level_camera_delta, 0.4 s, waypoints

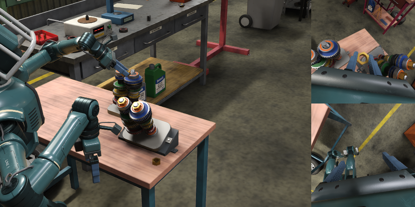R -214 761 1033, -1 100 0, 32 0 -95, 110. L -145 692 1620, 71 70 9, 13 -1 -99, 31. Base. Camera 985, -1 46 89, 100 2 0

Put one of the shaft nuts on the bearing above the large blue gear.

R500500500 L512504619501499500469 B500500500
